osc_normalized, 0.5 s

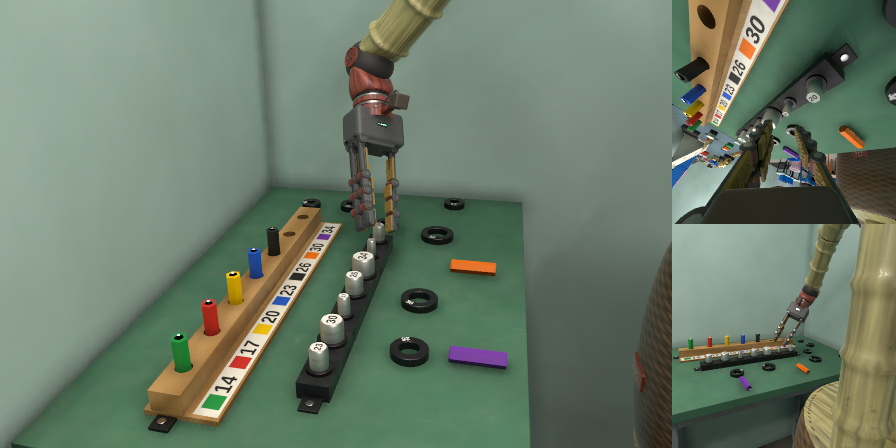R 590 -80 891, -18 64 -75, -73 -59 -33, 35. Camera 419 789 1268, 24 -88 -40, -97 -25 -3

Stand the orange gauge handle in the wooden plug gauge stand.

[-0.370, -0.046, -0.027, -0.339, -0.332, 0.345, 0.47]
